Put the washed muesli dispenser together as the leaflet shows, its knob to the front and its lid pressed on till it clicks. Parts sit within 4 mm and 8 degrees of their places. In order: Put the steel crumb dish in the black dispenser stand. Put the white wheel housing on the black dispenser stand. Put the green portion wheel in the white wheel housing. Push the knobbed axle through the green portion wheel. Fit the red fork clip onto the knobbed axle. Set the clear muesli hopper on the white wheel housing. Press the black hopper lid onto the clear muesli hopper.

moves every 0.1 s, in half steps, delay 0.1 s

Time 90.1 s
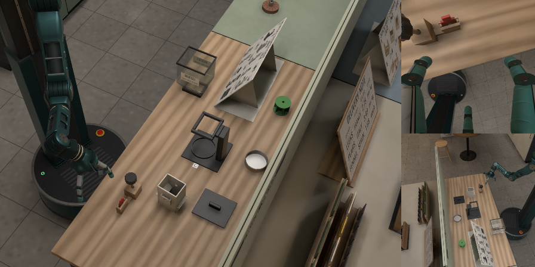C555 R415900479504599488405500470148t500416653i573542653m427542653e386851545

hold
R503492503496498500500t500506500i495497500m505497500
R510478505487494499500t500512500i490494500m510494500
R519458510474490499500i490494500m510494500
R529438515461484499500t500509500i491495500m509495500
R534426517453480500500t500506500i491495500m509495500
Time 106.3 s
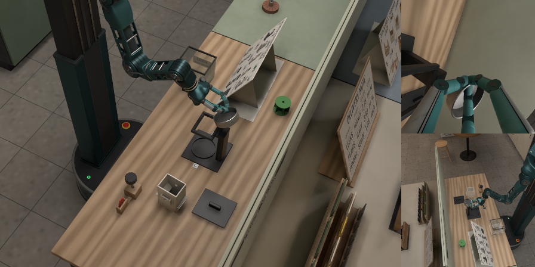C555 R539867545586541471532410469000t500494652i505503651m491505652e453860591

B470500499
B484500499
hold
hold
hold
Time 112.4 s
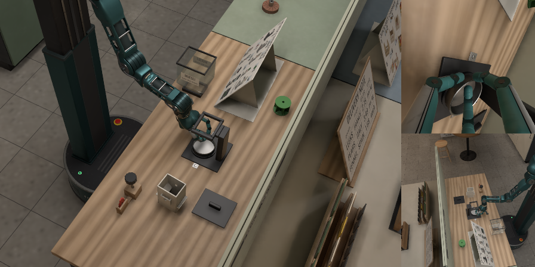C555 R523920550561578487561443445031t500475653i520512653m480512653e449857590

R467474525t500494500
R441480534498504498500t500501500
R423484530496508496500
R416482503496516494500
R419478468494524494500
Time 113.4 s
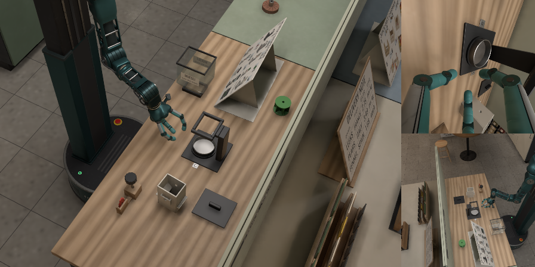C555 R492906538559571463539434435050t500467652i529517653m471517653e429863602

R481468411492518496500
R481466411494518498500
R483466408494518498500
R487468408494514498500
R491468410498512500500
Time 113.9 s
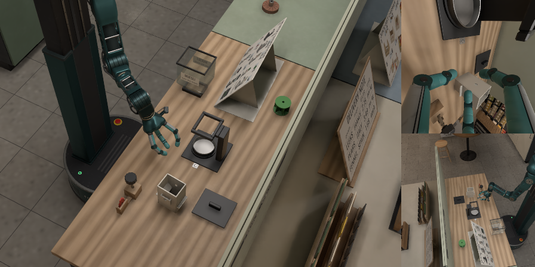C555 R487897513554567449525429434050t500467652i529517653m471517653e434859587

R505468410502510502500
R521470411504506502500
R535472417508502504500
R540476427514498508500
R534482447516498508500
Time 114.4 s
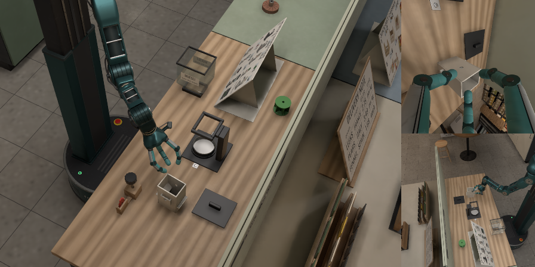C555 R492889489550570449523433430050t500467652i529517653m471517653e443845563

R523488467514500506500
R510492486508500504500
R502496496
hold
hold
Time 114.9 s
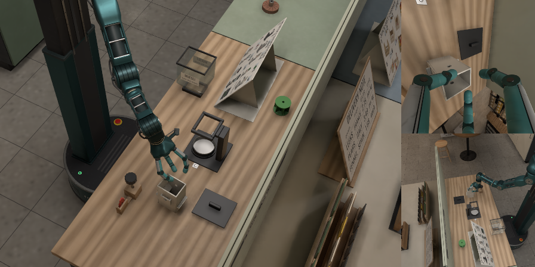C555 R496887482547576456526440424050t500467652i529517653m471517653e447837555

hold
hold
R500510500t500505500i495497500m505497500
R500522500
R500528502t500505500m505497500
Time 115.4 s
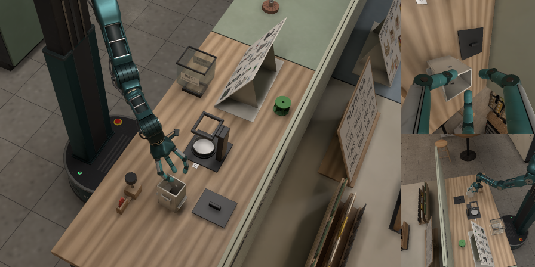C555 R496888482547576456526440425046t500469652i527516653m473516653e447837555

R500528500t500505500i495497500m505497500
R500530500t500505500i495497500m505497500
R500530500t500505500i495497500m505497500
R500528500t500505500i495497500m505497500
R500524500t500505500i495497500m505497500
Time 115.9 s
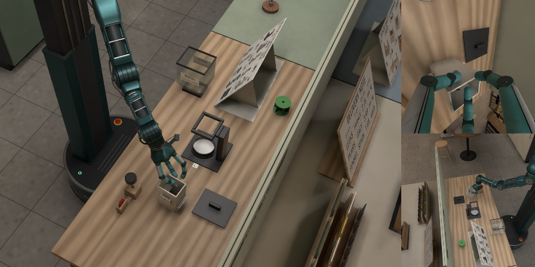C555 R496897482547576456526440424029t500477652i520512653m480511653e447837555

R500514500498502500500t500505500i495497500m505497500
Rt500505500i495497499m505497499
R500500502500500500500t500505500i495497499m506497499
Rt500505500i495497500m505497500
Rt500505500m504497500
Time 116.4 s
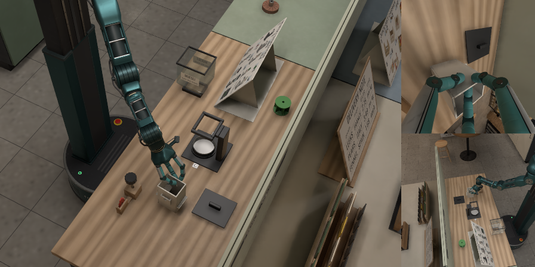C555 R496899483547576455526440425013t500484652i513508652m487507652e447837555

Rt500505500i496498500m504498500
Rt500505500i495497500m501499500
Rt500505500
Rt500506499i494497499
Rt500506499i494497499
Rt500513493i483490489m518490489
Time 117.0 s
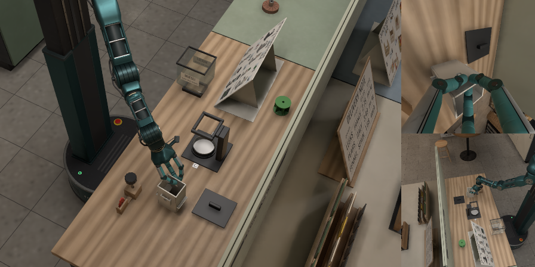C555 R496899483547576455526440425004t500491653i508505653m488507654e447837555

Rt500523484i470483474m532481474
R500498500t500531475i462478459m541476460
R500484500t500525481i468481469m535480469
R500468500t500521485i473484475m531482475
R504456502500504500500t500523483i470482471m534481471
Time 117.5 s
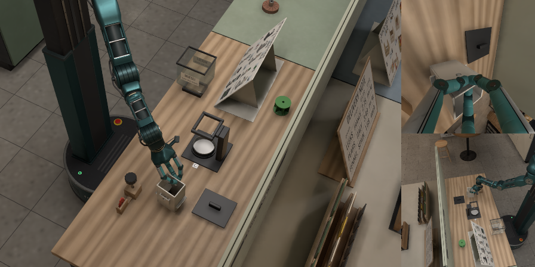C555 R496897482547576455526440424000t500494651i505503652m490506653e447838555

R512448508498508500500t500526480i467481466m537479466
R531442519498520500500t500529477i464479461m539477461
R547438531496532502500
R559432538496540502500i464479462
R565428542496544502500
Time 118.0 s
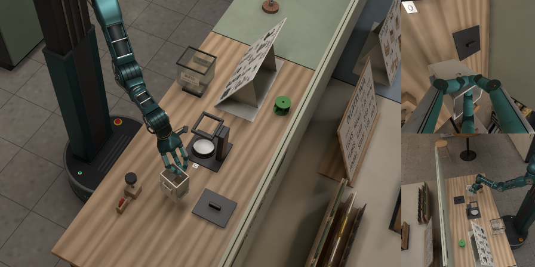C555 R503882487537576446512439422000t500494651i505503652m490506652e453840561

R565428540496546502500
R567428540496548502500
R565428542496548502500
R563428544496548502500
R558430550494550502500
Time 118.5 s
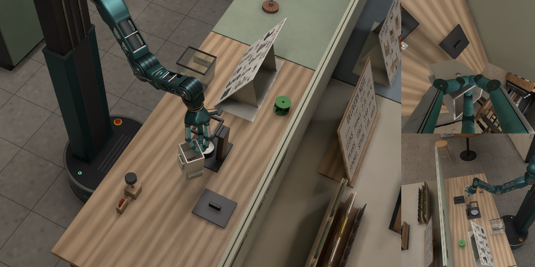C555 R519864497511574434482436425000t500494651i505503652m490506652e467835566

R552430556494554502500
R546430565496556502500
R542434569496558502500
R536456577494558502500
R531480583494554502500
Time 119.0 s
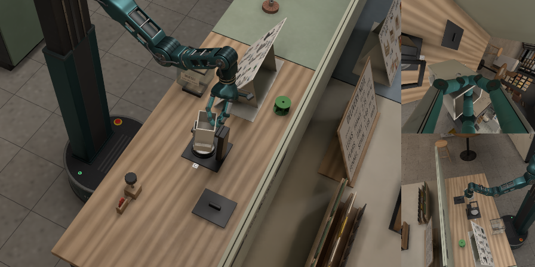C555 R533844515471571436447432450000t500494651i505503652m490506652e490816575

R521514581496540502500
R510540570498526500500
R502544550500514500500
R501530530500508500500
R498514516
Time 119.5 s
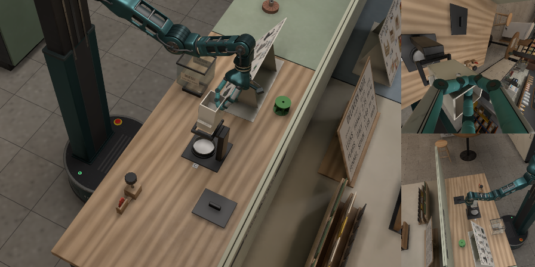C555 R537851533453569445435430469000t500494651i505503652m490506652e494817584

hold
R500498500
hold
hold
R500502500500496504500
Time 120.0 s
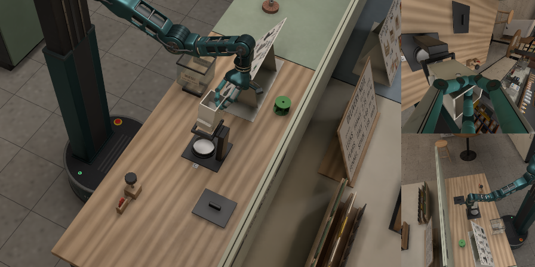C555 R537852534452569445435430469000t500494651i505503652m490506652e493817584

R500506500500494508500
R500508500500492510500
R500508500500492508500
R500508500500494504500
R500508500500498502500
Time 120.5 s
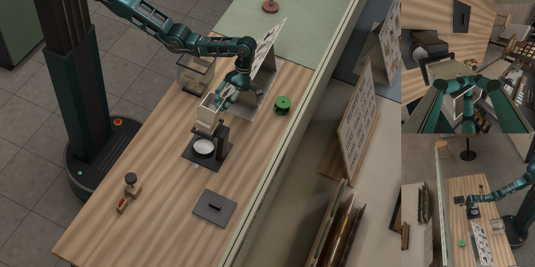C555 R537854534452566442442427465000t500494651i505503652m490506652e494817584

R504506502
R508504504
R506504504
R502504502
R498508500502500498500
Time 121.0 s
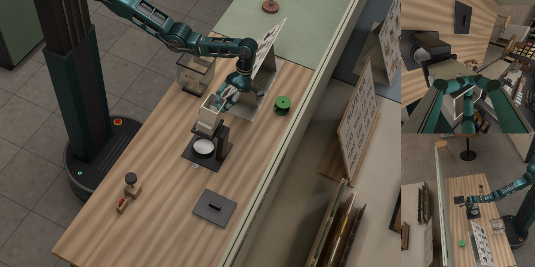C555 R538856534451565442442426466000t500494651i505503652m490506652e495815585

R494512500502500496500
R494508498
hold
hold
R500498502
R498498502500500500500
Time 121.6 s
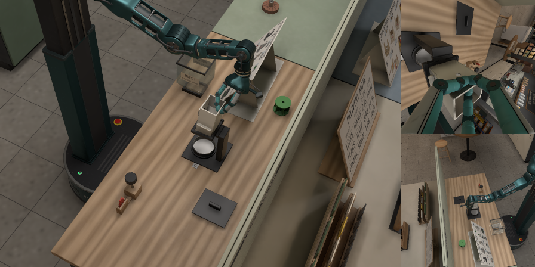C555 R537858534453567443440428465000t500494651i505503652m490506652e493818585

R494504498502500496500
R488510496504500490500
R484512494504500488500
R484514494504500490500
R488518498
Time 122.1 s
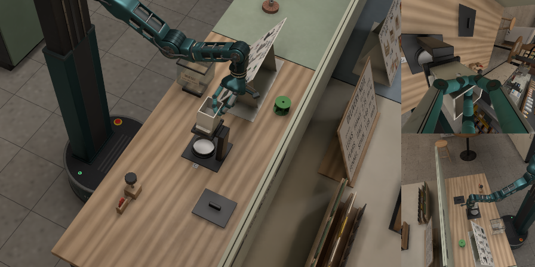C555 R535860533458571444435433463000t500494651i505503652m490506652e490824584

R494522500502500498500
R500522500
R500520500
hold
hold
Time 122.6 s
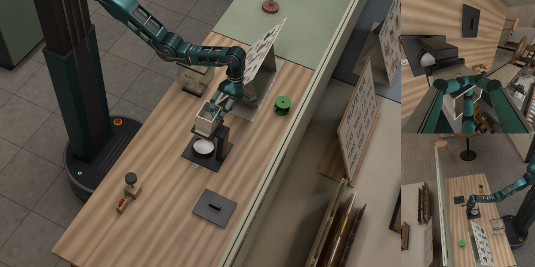C555 R534866533459573445434435463000t500494651i505503652m490506652e487827584

hold
R500502500
hold
R498502500500500500500t500511492i478487481m525485480
Rt500484502i509505500m491505499
hold
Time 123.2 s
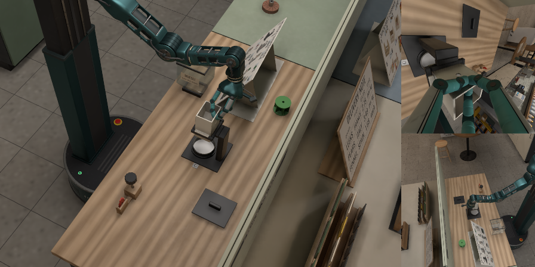C555 R534866533460573445434435463000t500493651i505503652m490506652e487828584

Rt500481503i510506501m491505499
Rt500487501i511507501m489506500
Rt500497500i509505501m496502501
Rt500503500i505503501m500500502
Ri501501501
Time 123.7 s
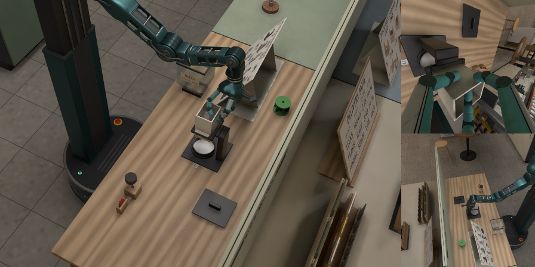C555 R534866533460573445434435463031t500474653i519511652m478512651e486828584

Rt500503500
hold
hold
R500482500
R502462500
R504446504500498498500
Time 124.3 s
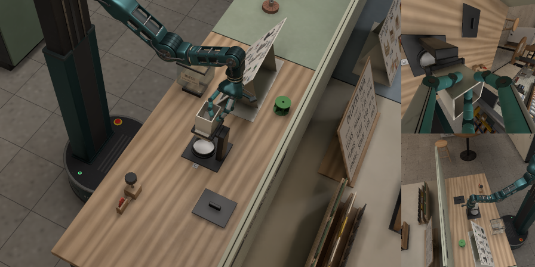C555 R534864533460573445434435463027t500478653i519511653m481511653e487827584

R510438510500496492500
R533448527503484476500
R555468546505472460500
R560482564506466448500
R554488572506462440500
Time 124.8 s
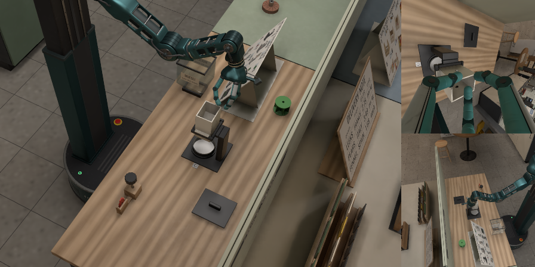C555 R544851541486581443427452450027t500478653i519511653m481511653e485832587

R524492579506460438500
R495492584508458436500
R467492583508460440500
R450494578506464446500
R458496559505474460500
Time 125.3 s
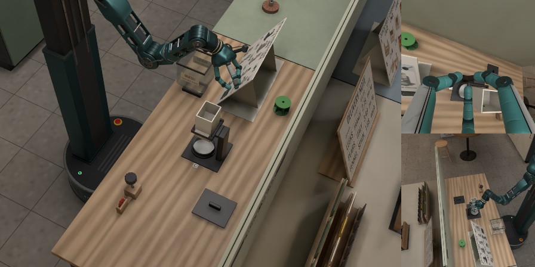C555 R547849561547575454435494424027t500478653i519511653m481511653e465850594

R473498541503484474500
R489502518502492488500
R498504504
hold
hold
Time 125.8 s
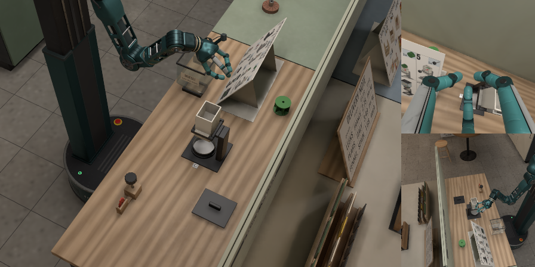C555 R541847571569563464447509416027t500478653i519511653m481511653e449858599

Rt500488500i498499500m502499500
Rt500477502
Rt500468504
Rt500469501
Rt500476500
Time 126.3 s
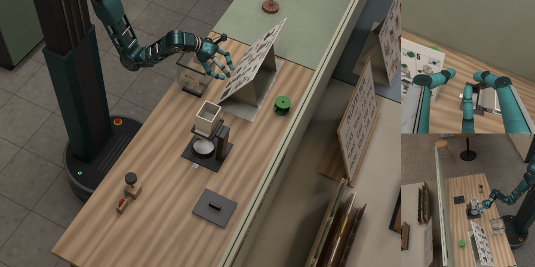C555 R541848571569563464447509416038t500458655i517510653m483510653e449858599

Rt500481499
Rt500487500
Rt500489499
Rt500489499
Rt500489498
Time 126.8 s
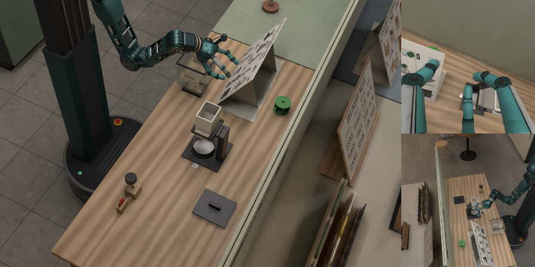C555 R541848571568563464447509416058t500427655i517510653m483510653e449858599

Rt500490498
Rt500493498
hold
B507500500
B519500500
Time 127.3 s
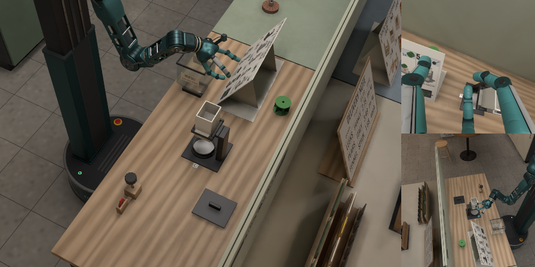C555 R541848571569563464447509416067t500413652i517510653m483510653e450858598

B533500501
R512506494502500500500 B544500501
B552500501
B558500501
B561500501
